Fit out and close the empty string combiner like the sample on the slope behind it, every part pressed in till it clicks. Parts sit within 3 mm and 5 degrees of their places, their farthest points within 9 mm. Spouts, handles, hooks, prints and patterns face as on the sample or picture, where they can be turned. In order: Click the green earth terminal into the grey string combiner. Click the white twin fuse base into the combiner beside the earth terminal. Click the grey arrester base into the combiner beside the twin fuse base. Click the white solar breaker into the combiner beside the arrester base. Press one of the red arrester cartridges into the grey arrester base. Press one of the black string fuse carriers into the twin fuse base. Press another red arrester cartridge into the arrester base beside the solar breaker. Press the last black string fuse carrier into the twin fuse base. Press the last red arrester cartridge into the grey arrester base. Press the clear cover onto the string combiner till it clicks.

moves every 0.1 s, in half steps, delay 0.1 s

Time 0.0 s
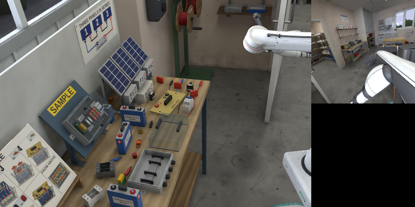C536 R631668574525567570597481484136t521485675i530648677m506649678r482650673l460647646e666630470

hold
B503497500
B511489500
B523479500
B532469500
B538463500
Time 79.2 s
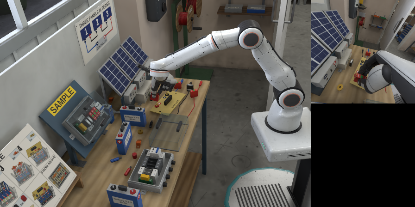C536 R479741602467594512548505588009t521550676i535579678m511582678r486561579l469560572e585642557

R493496395497494499500
R492498393499494498500t508552473i495473488
R492498393499494498500i500469486
R492500393499494496500
R492498393497494497500
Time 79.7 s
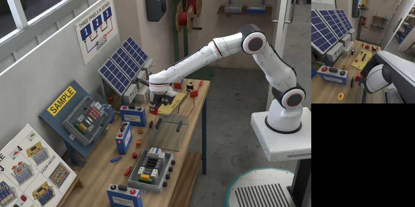C536 R477741573468594511544504590009t523550676i529581678m509580677r486561579l469560572e583644547

R492498393497494497500t504553473i496472487
R493498395498494494500t505553472i494474488
R492500393497494493500i496472487
R490500394497494493500i500470486
R491498396495494493500i495473488
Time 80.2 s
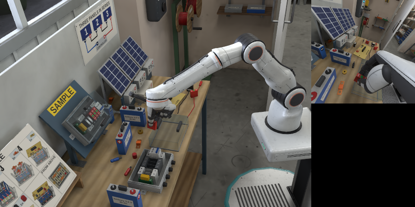C536 R475741544472596509539503592009t522549676i536579678m510580678r486561579l469560572e578650536

R491498396495494493500i492477489
R492498398497494493500i496473487
R491498396496494491500t506552473i498471486
R490500399494494491500i495473487
R491510407495494493500
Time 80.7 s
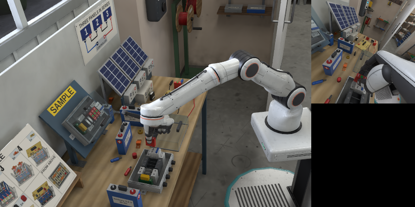C536 R473741514480598506535501594009t521549676i536579678m510581678r486561579l469560572e570664522

R492522419498496494500i493477490m496472484
R493534451t507553473i496473488
R497542482497498499500
R499532498
R499516503i498471486m498473484
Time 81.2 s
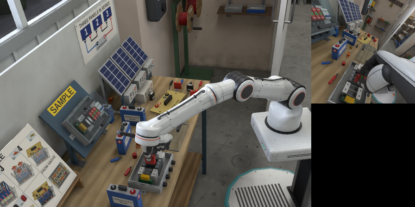C536 R472748499484599505533500594009t520550676i530581678m509580677r486561579l469560572e566676515

R500508504
R501504504
R501500504t507552473m500474485
hold
hold
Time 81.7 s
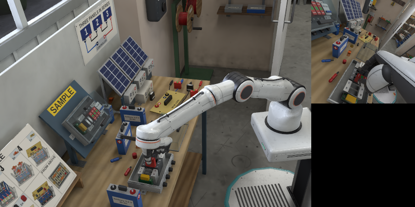C536 R472751499484599504533501595009t520550676i530581678m506580677r486561579l469560572e565676515

hold
hold
R502498506
hold
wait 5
R503498501510498504500
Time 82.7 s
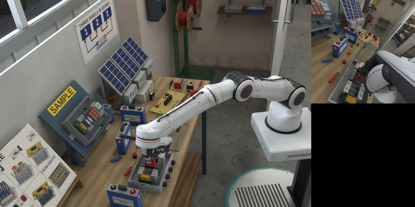C536 R472751500484599504533501595009t520550676i530581678m506580677r486561579l469560572e566676516

R503498501518496508500
R502502499513496506500
R501504502t506552473m501475486
R501510504
R501514504
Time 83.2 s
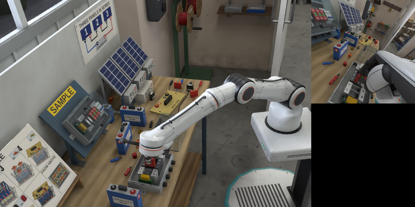C536 R472753500480597512531494595009t520550676i530581678m507580677r486561579l469560572e566677513

R501516504
R503516501
R503520501
R503520501
R503524501
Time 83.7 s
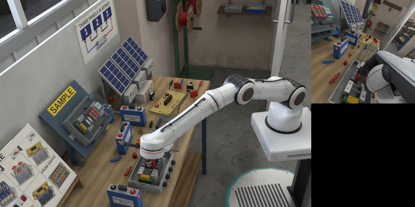C536 R472756500479597512531495595009t520550676i530581678m507580677r486561579l469560572e566677513

R503530501
R503532501t509553472
R501532502
R503534503
hold
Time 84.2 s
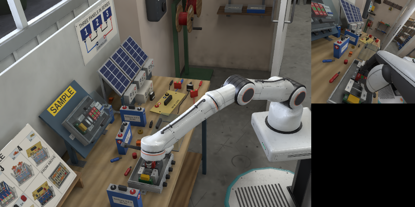C536 R472758500479597512530495595009t520550676i530580678m507580677r486561579l469560572e566678513

R501522504
R501510504
R503508503
hold
hold
R503502503
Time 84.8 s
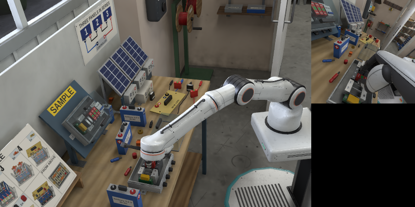C536 R472758500480597512530494595009t520550676i530580678m507580677r486561579l469560572e566678513

R503496503
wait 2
Rt504529489i499485494m501487493
R503498503t501500500i500499500m500499500
R503496503t500499500i500501500m499501500
R501492502t500499500i499502500m499501500
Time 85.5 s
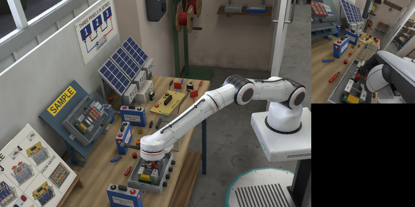C536 R472757500480597512530494595013t521547676i531582678m507581678r486561579l469560572e566678513

R501480502t500500499m500502499
R503466501t500499500i500502500m500502500
R503448503t500493500i501508500m500509500r500498505l501497503
R503440503t500490501i502512500m501513501l500498504
R501446504t501492500i503510500r500497510l501497508
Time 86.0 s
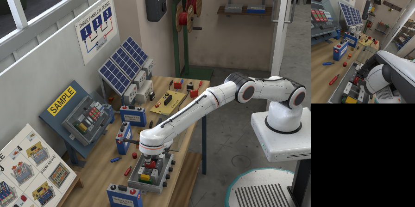C536 R472747500480597512530495595028t521540676i531590678m507590678r486559583l469557575e567675514

R503460501m502505500r500499506l500499505
R503480501r500500505
Rr500500503l501500502
Rr500500503l501500502
Rr500500503l501500502
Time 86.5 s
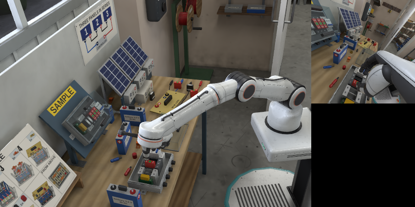C536 R472742500480597512530494595037t521537676i533595678m509595678r486558591l470556581e567675514

Ri500501500r500500502l500500502
Rt500495502i500508502m499495497
Rt500479504i497525504m498478480
Rt500462502i493539501m498470457r500499501
Rt500457497i493541496m500475442l501500501
Rt500469495i491527494m501489453l501499501
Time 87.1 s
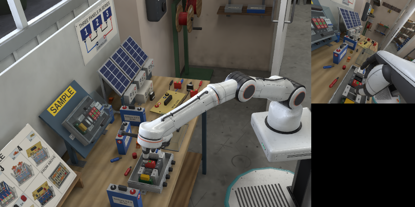C536 R472742500480597512530494595069t521508680i529629681m507567644r486558594l469556583e567675514

Ri494513496m502497478
Rm501499492
Rm500500496
Rm500501496
hold
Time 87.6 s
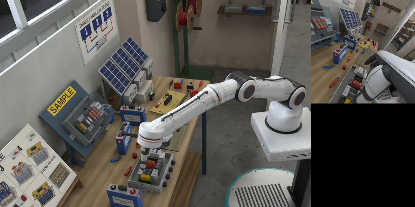C536 R472742500480597512530494595098t521485675i521648676m508561607r486557594l470555584e567675514

R504492509t500511502i500488502
R509482522501500502500t500516502i500483502
R513478544500500504500t500516501i500484501
R521486569498502507500t500511500i500488500
R526496588498502507500t500510500i500488500
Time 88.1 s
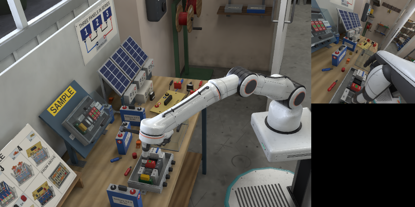C536 R473740506478597512531495595073t521502677i521630678m509562606r486557594l470555584e572664520

R531502600498502507500t500512500i500488500
R532504601498504507500t500511500i500488500
R531504604498504507500t500510500i500495500
R529504605500504506500t500501500
R524504604500504506500t501514499i501483498m500500497r500500498l500501499
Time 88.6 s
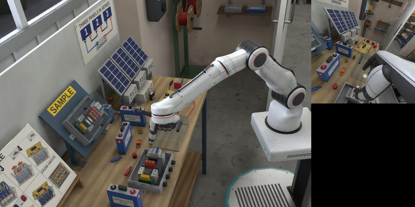C536 R480741533471595510533500594049t521517677i521614678m509562606r486557594l470555584e584646534

R520506606500502504500t500501500i500498500m500500499r499500500l500500501
R516506606499502503500t500503500i500497500r499500500l500500501
R513504609499504503500t499497500i499508501m500500502r500500501
R510504608499504503500t500499500
R509504608498504501500
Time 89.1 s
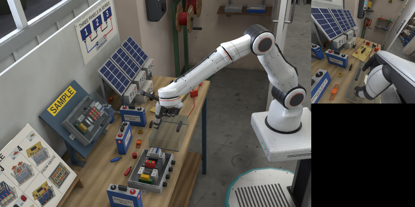C536 R484743561467594509535504594043t521521677i521611678m509562605r486557594l470555585e590639546

R504504608
R500502608499502498500
R497504607499502496500
R494504605498504494500
R491504607499504492500
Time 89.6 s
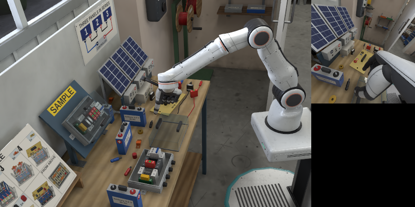C536 R484745590469595506537506593045t522521677i521612678m509562606r486557594l470555585e589639556

R484502607498502490500
R482504606497502488500
R482504606497502486500
R479504603496502484500
R474502603497504482500
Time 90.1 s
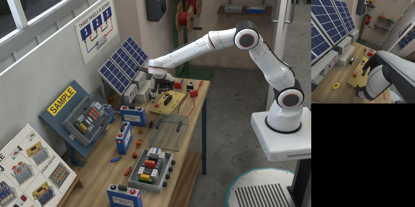C536 R479746618480598503539505592045t522521677i521612678m509562606r486557594l470555585e578649567

R474504598497504482500
R477506593498502484500
R480514581499500486500
R482522574499502487500
R487532548499502492500
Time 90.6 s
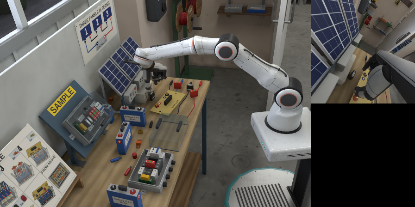C536 R473749643498600499542502591045t522521677i521612678m509562606r486557594l470555585e562671580

R494540522
R498532505
R500518500
R501508497
R501506497
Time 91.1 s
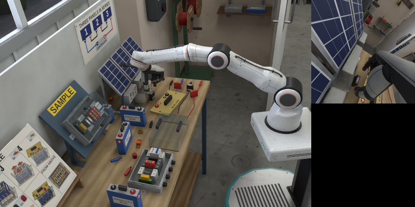C536 R472758648500600498542502591045t522521677i521612678m509562606r486557594l470555585e559677582

hold
hold
hold
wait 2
R502498495
hold
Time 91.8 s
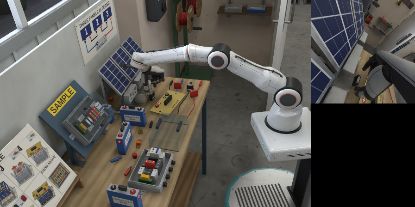C536 R472758648500600498542501591045t522521677i521612678m509562606r486557594l470555585e559677582

hold
hold
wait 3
R504504499t500507500i500495500
R504510499
R504516499i500494500
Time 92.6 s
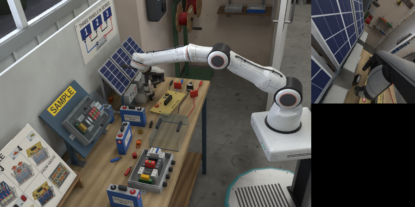C536 R472760648500600498542501591038t522525677i521609678m509562606r486557594l470555585e559677582

R503518497t500505500i500494500
R503518497t500504500i500494500
R502514499t500504500i500494500
R502510499t500505500i500494500
R502506499t500505500i500494500
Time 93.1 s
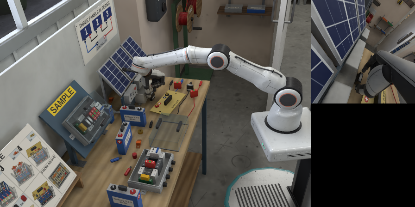C536 R472765648500600498542501591028t522532677i522601678m509562606r486557594l470555585e558678582

Rt500505500i500494500
Rt500505500i500494500
Rt500505500i500494500
Rt500501499i500498499
Rt500510498i501489497m500500498r500500498l501500498
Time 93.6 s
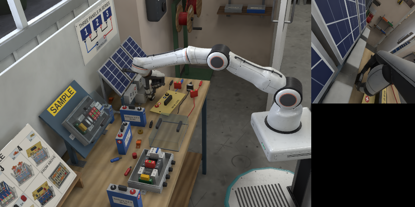C536 R472765648500600499542501591020t522537677i522595679m509562606r486557594l470555585e558678582

Rt501520495i502479494m500499495r500500496l501500496
Rt503528492i504473492r500500496
Rt503528492m500500495r500500496l501501496
R502494499t502529491i504473491m500500495r500500496l501501496
R502476499t502528492r500500496
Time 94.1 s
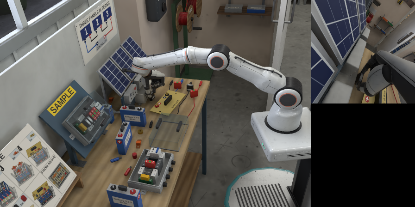C536 R472765648500600498542501591017t521538676i522593678m509562599r486557588l470556579e558678582

R504454499m500500496r500501496l500501497
R504424499t503528492m500500496r500501496l500501497
R503404497
R503394486499496503500m500500496r499501496l500501497
R503404471501492504500
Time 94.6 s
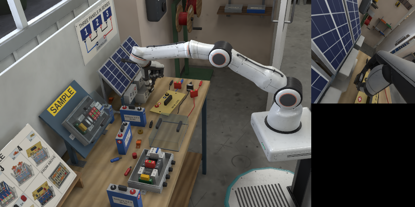C536 R472747647499600499542502591017t521538677i521593678m509562593r486558583l470557575e560674581

R502434452503486507500m500501497r500501497l500501498
R502466435504480511500m500502498r500502498l500501499
R503484421506476515500
R503492411507474517500
R504496402507472519500r499502499
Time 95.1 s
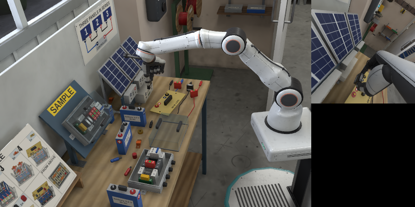C536 R472735629487599502523501597018t521538677i521593678m509564589r486560580l469559572e576651570

R504498397507470519500
R506498396507468517500
R504500395508468514500
R503500393508468514500
R501498394506468510500
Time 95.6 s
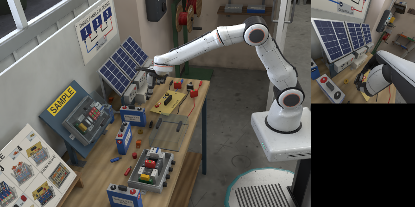C536 R471735600471596504493494600018t521538677i521593678m509564589r485561579l469559572e593638558

R502498396507468508500
R501498394509468505500
R500500392508468503500
R499498395509468501500
R500498397510468498500
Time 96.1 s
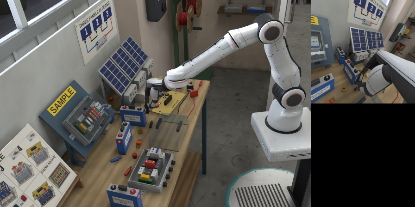C536 R471735571466594503465485592018t521538677i521593678m509564589r485561579l469559572e601634552

R499498395509468496500
R497498396507468495500
R496498398506468493500
R497498396505468491500
R497498394506468487500
